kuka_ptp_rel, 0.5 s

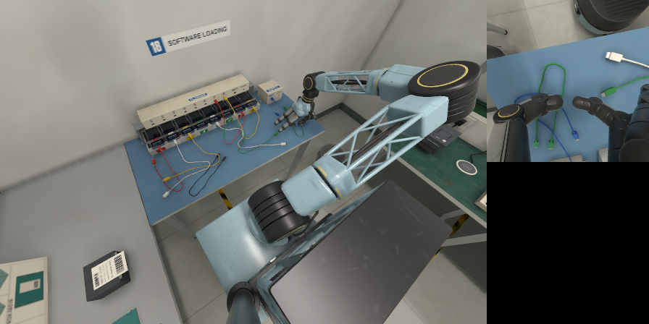R joints 100 62 64 105 -61 59 -83, 429 -527 863, 3 7 -100, 29 95 7, 15, tips 0 -20 158, 30 125 157, 0 18 160, -30 122 159. Torso joints 494. Base. Camera -3 163 1631, 44 -31 -85, -57 -82 0

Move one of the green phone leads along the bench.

PTP_REL {A1 1.06, A2 1.98, A3 -2.41, A4 2.12, A5 -3.34, A6 -2.50, A7 -1.71}
GRIP(14.2)
SET_torso({t1 -0.8})
